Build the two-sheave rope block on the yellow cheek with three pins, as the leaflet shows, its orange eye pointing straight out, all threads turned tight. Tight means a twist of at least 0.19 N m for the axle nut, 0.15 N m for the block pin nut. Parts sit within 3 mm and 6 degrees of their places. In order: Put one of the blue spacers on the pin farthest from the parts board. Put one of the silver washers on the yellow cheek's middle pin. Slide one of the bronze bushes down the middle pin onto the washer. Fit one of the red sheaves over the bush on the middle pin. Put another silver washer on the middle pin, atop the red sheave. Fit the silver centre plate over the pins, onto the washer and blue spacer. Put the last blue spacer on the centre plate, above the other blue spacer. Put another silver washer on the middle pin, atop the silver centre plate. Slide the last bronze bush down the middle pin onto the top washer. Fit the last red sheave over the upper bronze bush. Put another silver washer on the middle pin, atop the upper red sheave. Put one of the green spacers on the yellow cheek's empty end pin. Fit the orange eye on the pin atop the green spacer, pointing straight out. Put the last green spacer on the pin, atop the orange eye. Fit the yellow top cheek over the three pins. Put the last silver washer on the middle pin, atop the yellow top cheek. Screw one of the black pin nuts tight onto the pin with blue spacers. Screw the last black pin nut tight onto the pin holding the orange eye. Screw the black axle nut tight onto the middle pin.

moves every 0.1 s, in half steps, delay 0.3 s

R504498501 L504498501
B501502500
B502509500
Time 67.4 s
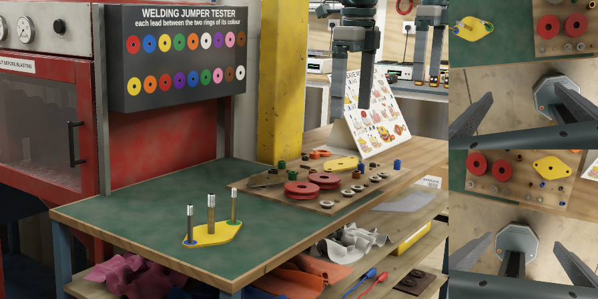C514 R627539604500600500556500583128e671486674 L567550535500600500556500583128e591461457

B504518500
B507528500
B510536500
B512544500
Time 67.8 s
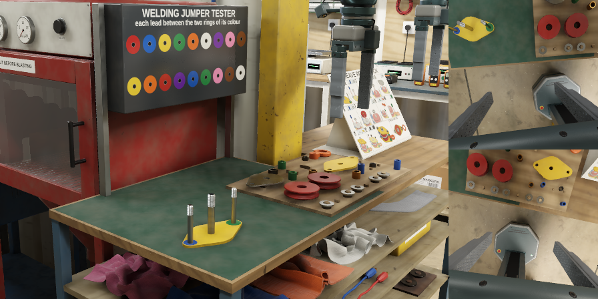C514 R626539603500600500556500583128e670486674 L566550535500600500556500583128e590461456

B513551500
B514557500
R503498496 B515562500
B517566500
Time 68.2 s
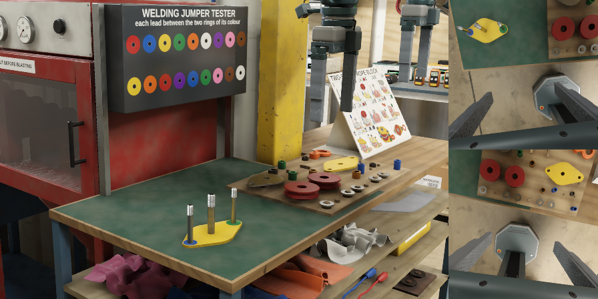C514 R611539590501600500556500583128e655486660 L551550522500600500556500583128e575461443

B518568500
B518570500
B517570500
B517570500
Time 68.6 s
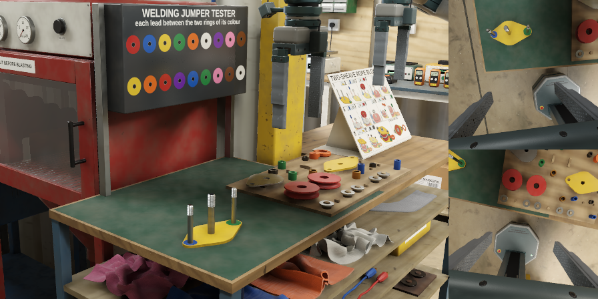C514 R591539571500600500556500583128e635486642 L530550503500600500556500583128e555461424

B517567500
B517564500
B515559500
B514553500
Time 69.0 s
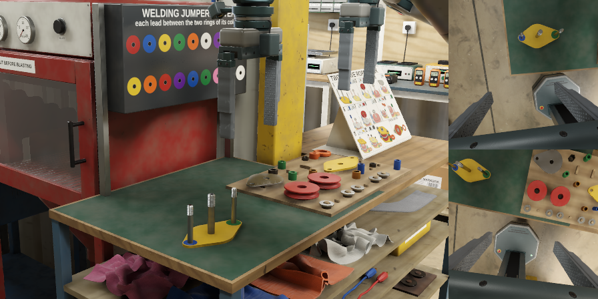C514 R568539551501600500556499583128e612486622 L508550483500600500556500583128e533461404

B512546500
B510539500
B507531500
B505522500
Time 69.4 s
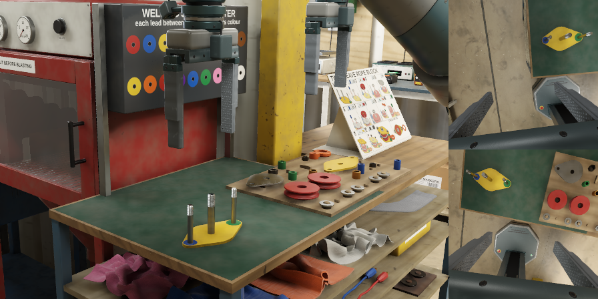C514 R552539538501600500556499583128e599486610 L492550469500600500556500583128e519461393

B503513500
hold
hold
hold
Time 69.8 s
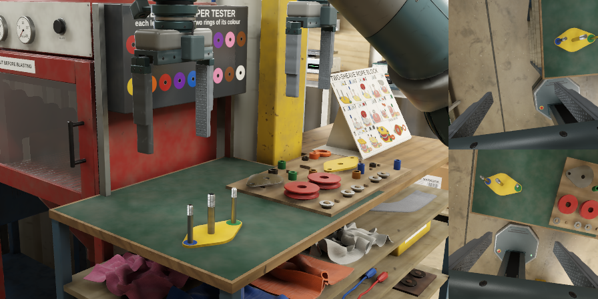C514 R543539529501600500556499583128e588486600 L483550461500600500556499583128e507461383

hold
hold
R506504511500500500497 L503498482
R517510529500500500490 L510496467
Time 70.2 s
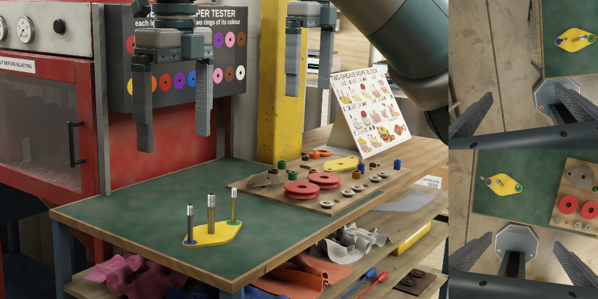C514 R544539530500600500556500583128e588486600 L483550462500600500556500583128e507461382

R535522559500502500500 L517494438
R547530581500502500491 L523492415
R559542606e590548576 L524492395
R566548621500502500491e611556584 L525494389
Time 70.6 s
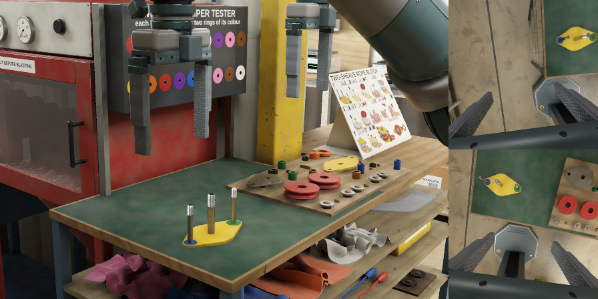C514 R545540533501600500556500583118e590488603 L484550457500600500556500583128e509462378

R573554632500504500500e628560583 L521494402
R576556639500504500490 L517496424
R575558641502504500500 L512496453
R575558641502504500491
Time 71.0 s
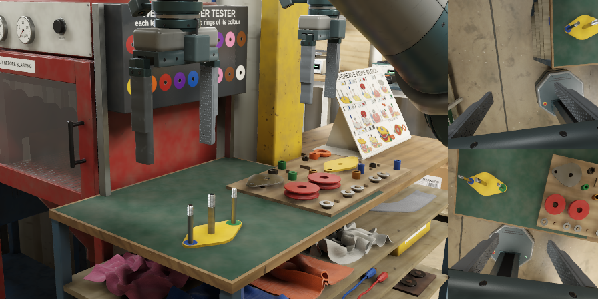C514 R553547548500600500557500582100e601493613 L487549442500600501556499583128e513469364

R575558641e643562543
R576556639502502500491e646558533
R576556639502502500500e646554523
R576556639502504500490e642548512
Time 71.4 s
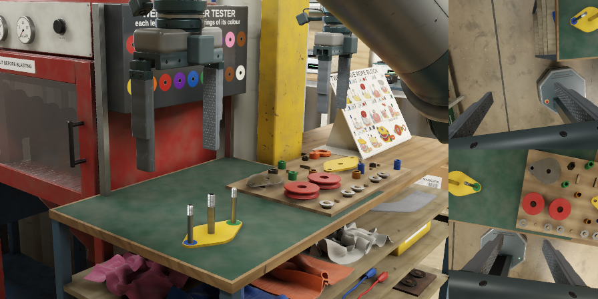C514 R565557573500600500559500581081e630507626 L488549435500600501556499583128e517477354

R576556639
R576558639502504498491
R574556637
R572558636502504500492
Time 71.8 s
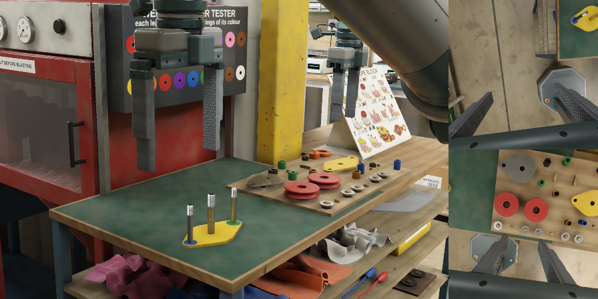C514 R577566596500600500560500580062e654515629 L488549435500600500556500583128e517477354

R571562632e594524484
R568568625502504500493
R563574616
R557580607502502500497
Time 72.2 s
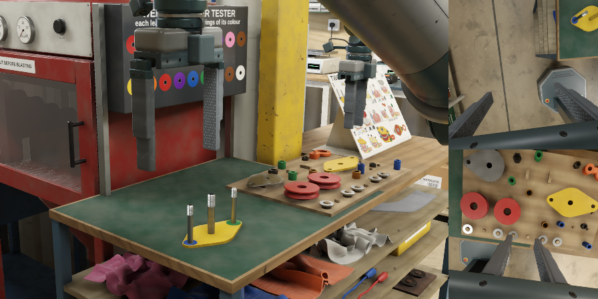C514 R588576617500600499562501579045e672521628 L488549435500600500556500583128e517477354

R548588589502502500500
R538592572
R526584547
R516568525
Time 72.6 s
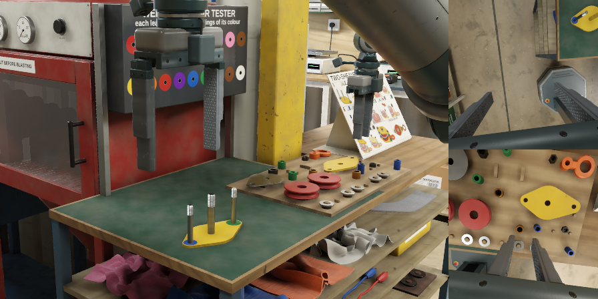C514 R597589635500600499563501578035e682525625 L488549435500600500556500583128e517476354

R506544511
hold
hold
hold
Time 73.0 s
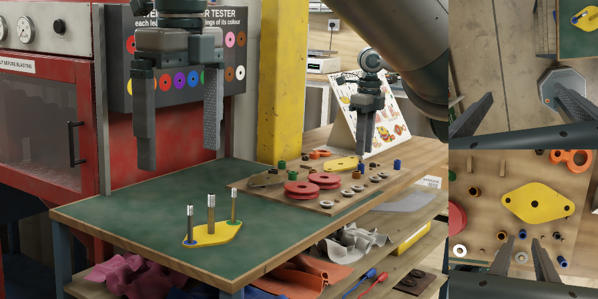C514 R601600641500600500563500578035e684527625 L488549435500600500556500583128e517476354

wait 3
R503496496 L503498496
hold
hold
R502496498 L503498496
hold
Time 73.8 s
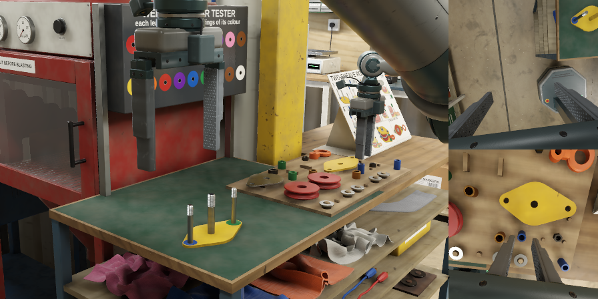C514 R601602642500600500563500578035e684528625 L488549435500600500556500583128e517476354

hold
R498508498
R495520495
R495534495
R496540497
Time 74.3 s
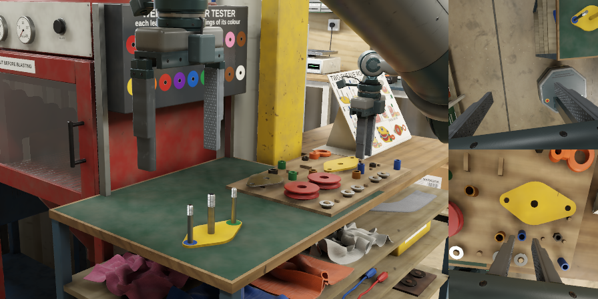C514 R601602642500600500563500578035e684528625 L489549434500600500556500583128e517476354

R498538498
R500532498
R500520498500500500500
hold
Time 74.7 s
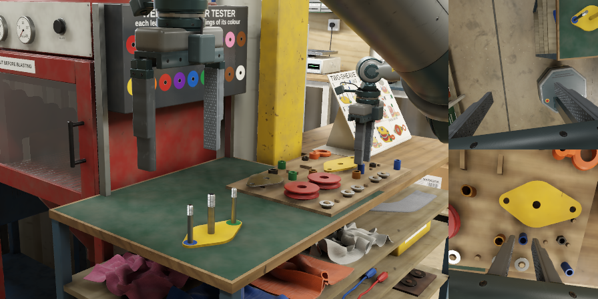C514 R600607641500600500563500578035e683529625 L489549434500600500556500583128e517476354

hold
R502500498500500500475
hold
hold
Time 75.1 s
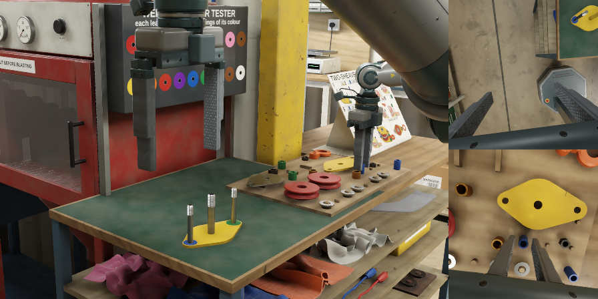C514 R600610641500600500563500578035e682530625 L489549434500600500556500583128e517476354

hold
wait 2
R500480498
R500460498
R499428496
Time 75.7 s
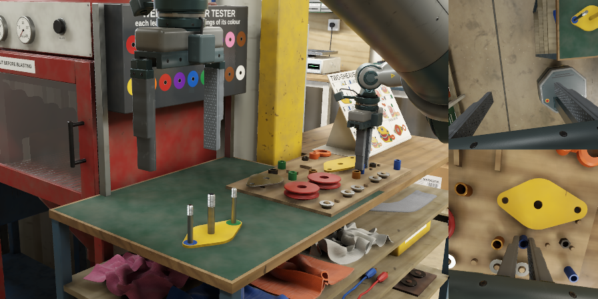C514 R600611641500600500563500578018e683530625 L489549434500600500556500583128e517476354

R495402491
R478388474e483472507
R461386453e463472514
R436404426e438474516
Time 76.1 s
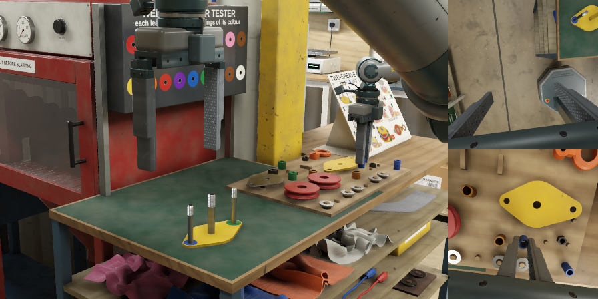C514 R600602641500600500563500578018e683528625 L489549435500600500556500583128e517476354

R419424407e415478520
R402452388 L500498498
R395470378498502500500
R390486372
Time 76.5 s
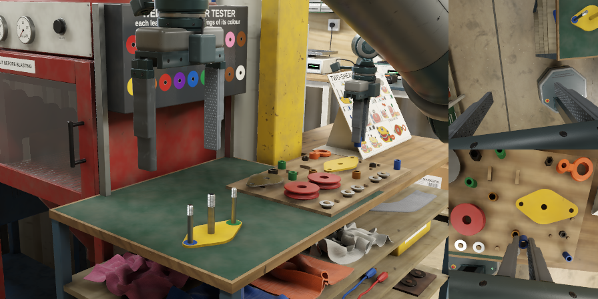C514 R593587634500600500563500578018e679525626 L489549434500600500556500583128e517476354

R389494369e362496511
R387498369e353496503
R385498369e343490493
R387498369
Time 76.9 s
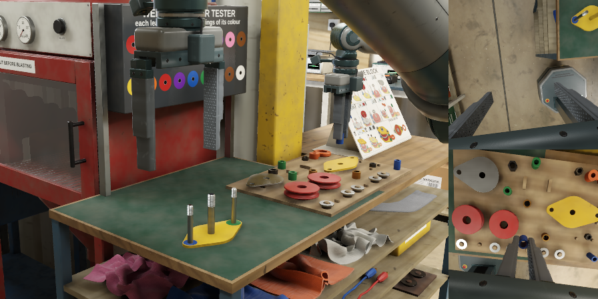C514 R576583615501600500564500577018e662523629 L488549434500600500556500583128e517476354

R387496369
R387498369
R387498369
R387498369500502502500
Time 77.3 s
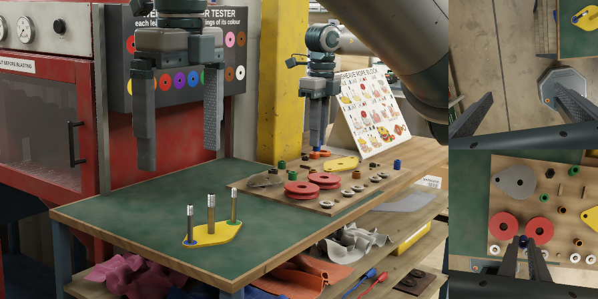C514 R555583591501600500564500577018e631521628 L488549434500600500556500583128e517477354

R387498369
R387498369e347496423
R387498369e351494411
R387498369e360490405
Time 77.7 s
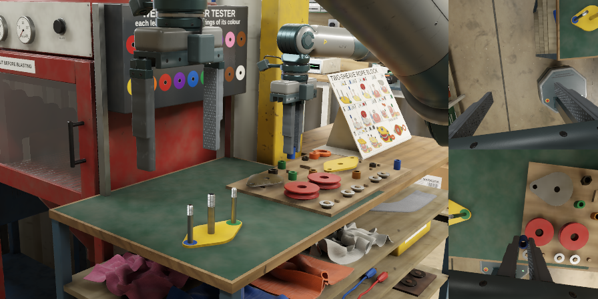C514 R537583571501600500564499576018e605521620 L488549434500600500556500583128e517477354

R389500369e366498396
R388498371e375498389
R390500373
R391502376
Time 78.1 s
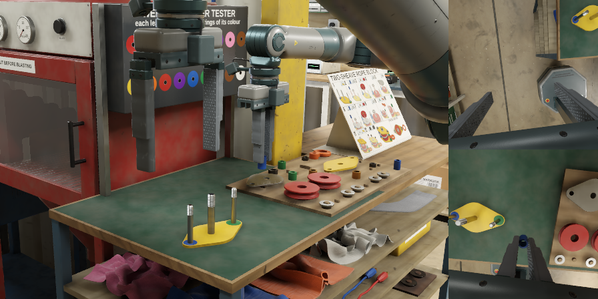C514 R518583549501600500565499576018e582520605 L488549434500600500556500583128e517477354

R395502380
R400504387
R410508397500502502500
R429514419
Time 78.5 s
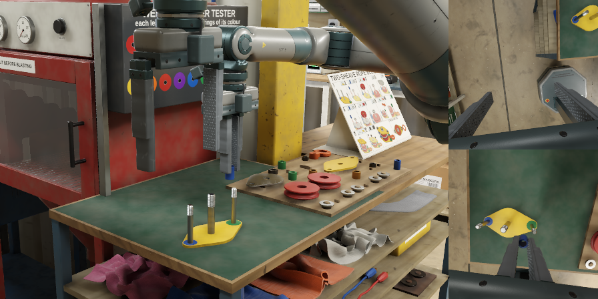C514 R500583529501600500565499576018e564520585 L488549434500600500556500583128e517476354

R449516441
R471512469
R488506486
hold
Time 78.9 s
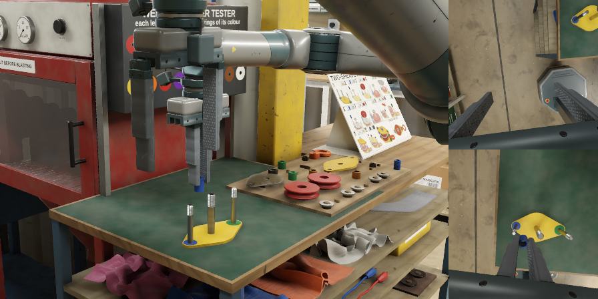C514 R487585514501600500565499576018e554521568 L488549434500600500556500583128e517476354

hold
hold
hold
hold
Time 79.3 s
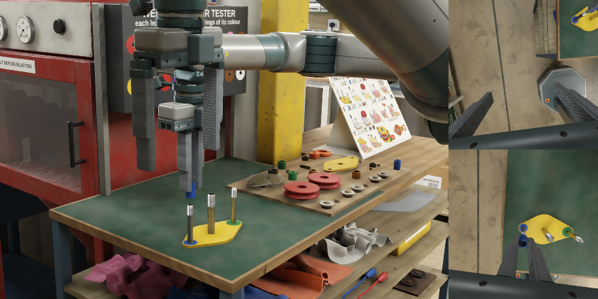C514 R486586512500600500565500576018e552521565 L488549434500600500556500583128e517476354

hold
R505498505
hold
hold
hold
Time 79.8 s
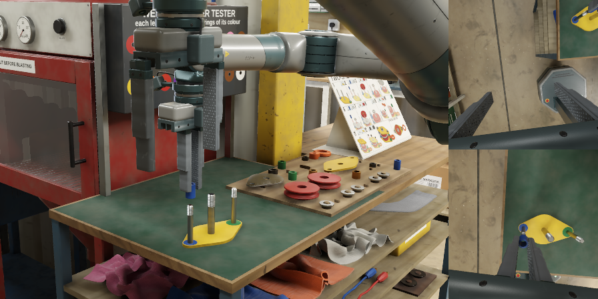C514 R486586512500600500565500576018e552521565 L488549434500600500556500583128e517476354

hold
R500508500
R500520498502500502500
R498528498
R500528500
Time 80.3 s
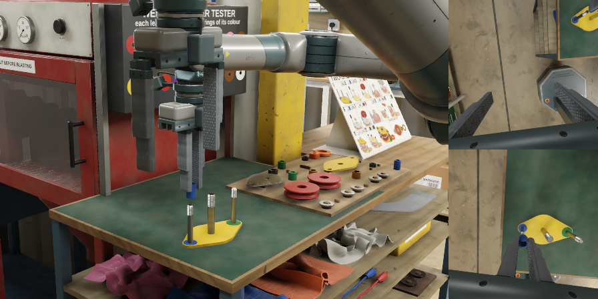C514 R486586513500600500565500576018e553522566 L488549434500600500556500583128e517476354

R502530500
R504536501
R502550500
R502564500
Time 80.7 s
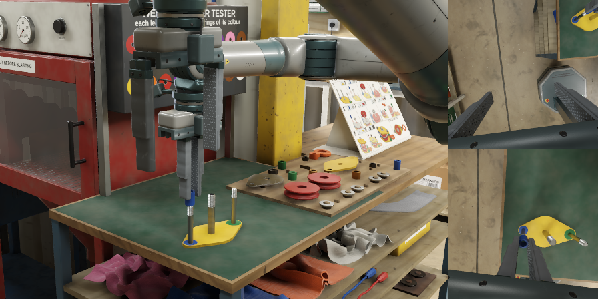C514 R485591512500600500565500576018e552524565 L488549434500600500556500583128e517476354

R502574500
R504578503
R502568502
R504554503500500500512
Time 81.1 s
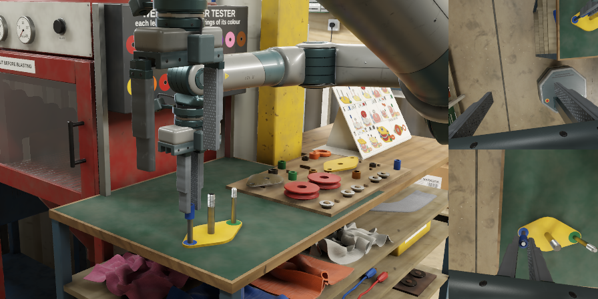C514 R485601512500600500565500576018e552530565 L488549434500600500556500583128e517476354

R502532500
hold
hold
hold
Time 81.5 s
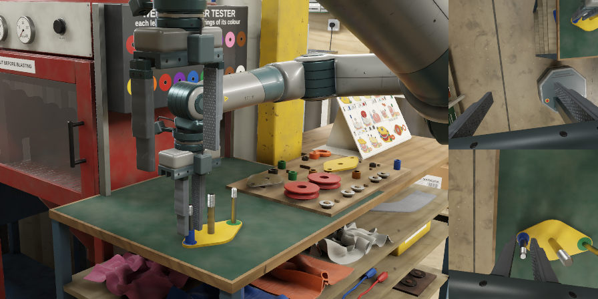C514 R485611513500600501565500576030e553535564 L488549434500600500556500583128e517476354

hold
R504482501
R504464501
R504434501
R504412501
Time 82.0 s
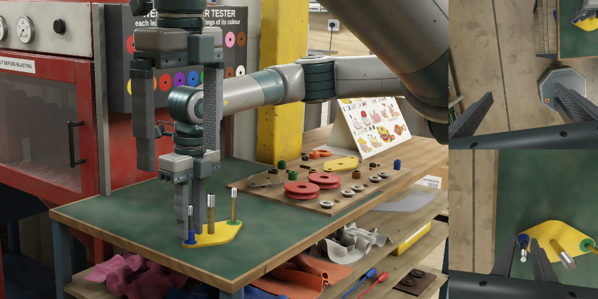C514 R485611512500600501565500576030e553536564 L488549434500600500556500583128e517476354

R509394506
R522388514500500500503
R553406535
R586434557500500500503
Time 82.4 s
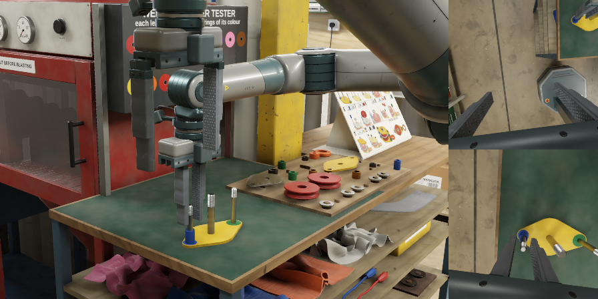C514 R485601513500600500565500576030e552531565 L488549434500600500556500583128e517476354

R613464576
R629482589
R636494592
R638500593498500498505
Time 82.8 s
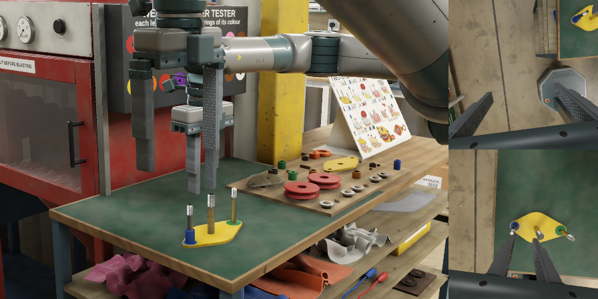C514 R493587518499600501565500576036e556522573 L488549434500600500556500583128e517476354

R638502593
R638502593498500498503
R638502593
R638502593500500498503
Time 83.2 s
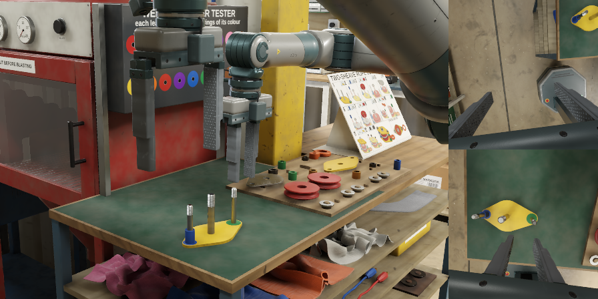C514 R516586534499600500565501576041e574522598 L488549434500600500556500583128e517477354

R636508592
R633514590
R625526584
R618538579498500498503
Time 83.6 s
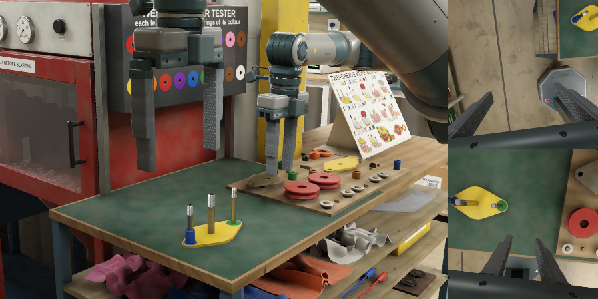C514 R537586549498600500565501576047e594523614 L488549434500600500556500583128e517477354

R602556568e620530545
R584568555
R557570536500500498500
R535560520
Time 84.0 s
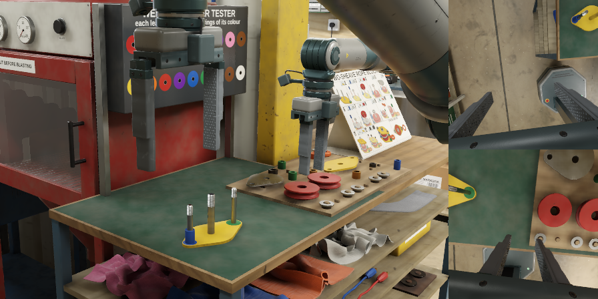C514 R556592562499600499565501576050e616527624 L488549434500600500556500583128e517477354

R517540509
hold
hold
hold
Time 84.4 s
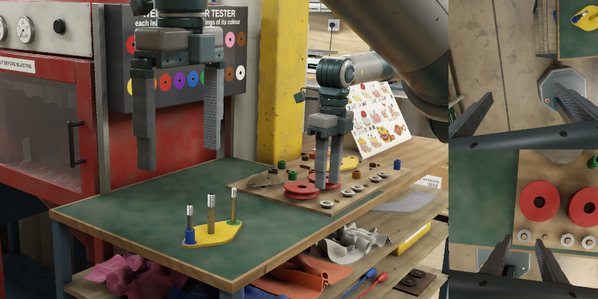C514 R563602567500600499565501576050e624532626 L488549434500600500556500583128e517477354

hold
R502510498
R502522498
R505536497
R504540499502500500500
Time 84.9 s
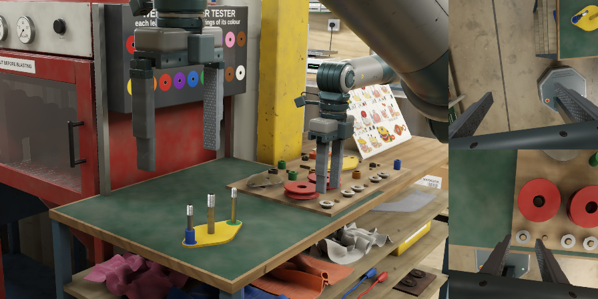C514 R563603567500600500565500576050e625533626 L488549434500600500556500583128e517476354

R504538499
R502532500
R502522500
hold
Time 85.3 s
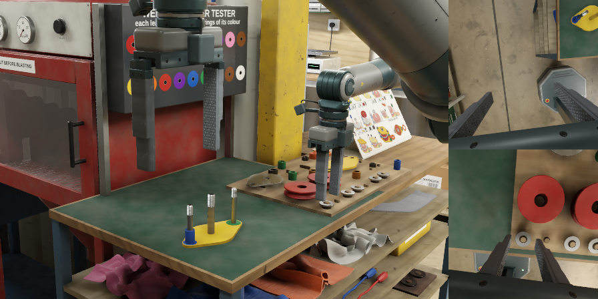C514 R563608567500600500565500576050e624535626 L488549434500600500556500583128e517476354

hold
R502500500500500500476
hold
hold
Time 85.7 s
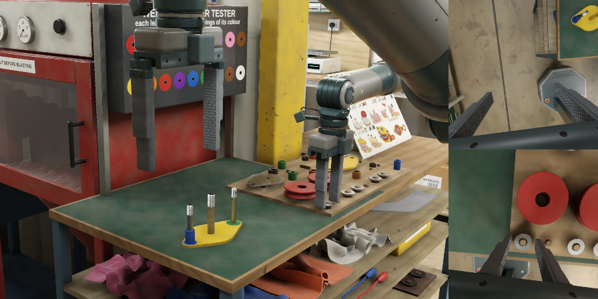C514 R563612567500600500565500576050e624538626 L488549434500600500556500583128e517476354

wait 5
R500498498
hold
hold
hold
R502500500
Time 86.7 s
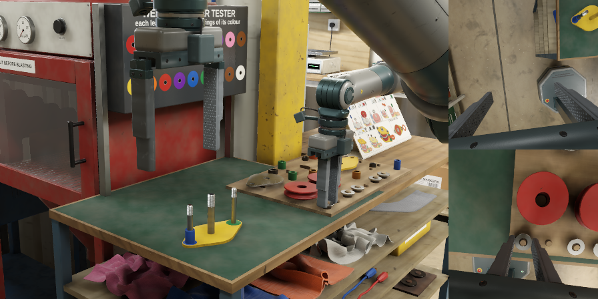C514 R563612567500600500565500576035e624538626 L488549434500600500556500583128e517476354

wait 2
R502484500
R500464498
R491434494
R480412486
R454402472e439440488
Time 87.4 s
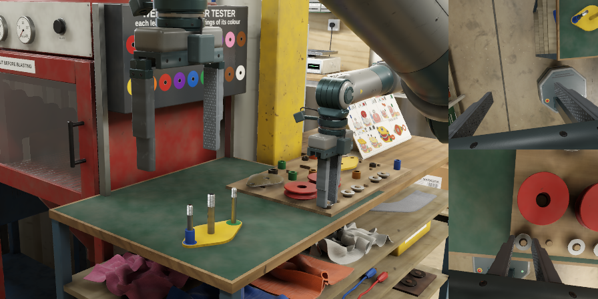C514 R563610567500600500565500576035e624537626 L488549434500600500556500583128e517476354

R429408455
R403426439500498500500
R385446427
R372468419
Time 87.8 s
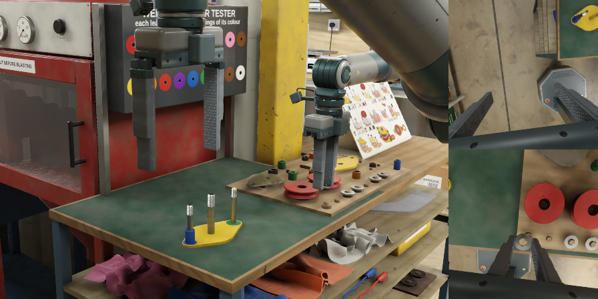C514 R557597563500600500565500576035e616529624 L489549434500600500556500583128e517477354

R364484416
R361492413498498502500
R359496413e372496405
R358498415
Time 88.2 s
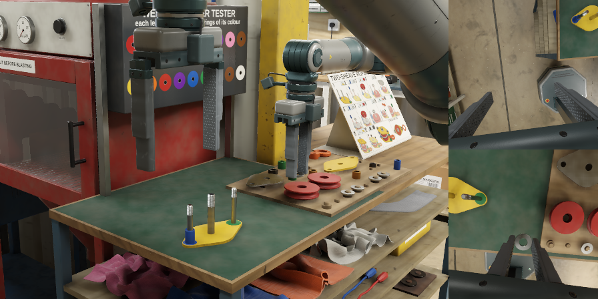C514 R537590551501600500565499576035e594525614 L488549434500600500556500583128e517477354

R360498415499498504500
R370498421
R382498429
R406500445
